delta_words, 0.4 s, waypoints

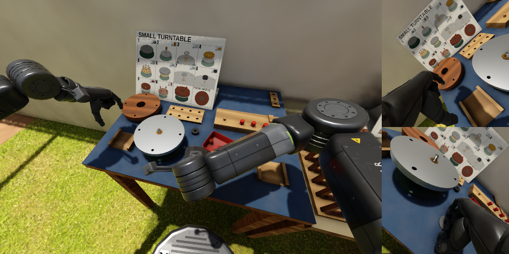R -4 469 213, 0 100 0, 10 0 100, 27, tips 16 17 107, 16 76 107, 6 43 74, -10 40 66, -22 39 60. L -301 362 378, 0 100 0, -39 0 -92, 56, tips 15 1 124, 15 -95 125, 6 -43 74, -10 -40 66, -22 -39 60. Base. Head 6 40. Camera 465, -1 76 65, 100 1 0

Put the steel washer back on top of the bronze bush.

R down 1 tipaway 0 close 9t500505500i501492500m500500499r500500500l500500500 L right 0 open 1t500500500i499499500m500500500r500500500l500500500 B500500500
